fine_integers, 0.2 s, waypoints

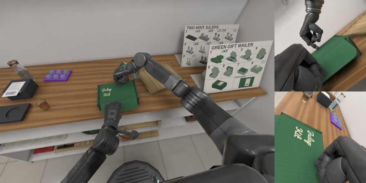R 573 -13 885, 6 14 -99, 32 93 15, 0, tips 21 44 80, 17 50 124, 6 43 74, -10 40 66, -22 39 60. L 413 8 858, 56 -12 -82, -80 17 -58, 0, tips 21 -44 80, 17 -47 124, 6 -44 74, -10 -40 66, -22 -39 60. Base. Head -12 48. Camera 82 -16 1385, 63 -14 -77, -21 -98 1
57305,-1328,88466,5139,30570,2284,0,2097,4421,8013,1697,4981,12421,610,4322,7449,-987,4001,6645,-2243,3909,5971,41315,831,85832,-16854,20815,-6595,0,2080,-4387,8042,1726,-4733,12435,601,-4352,7437,-1017,-4016,6639,-2200,-3899,6000,0,0,0,-2073,8385

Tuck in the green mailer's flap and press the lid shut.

57335,-1398,87714,5145,30600,2162,0,2108,4435,8065,1548,5624,12621,603,4299,7510,-977,4024,6639,-2242,3912,5966,41914,832,85139,-16517,20399,-7164,0,2074,-4380,8035,1668,-4797,12450,600,-4352,7428,-1006,-4006,6683,-2204,-3867,6079,16,-7,-1,-2071,8385
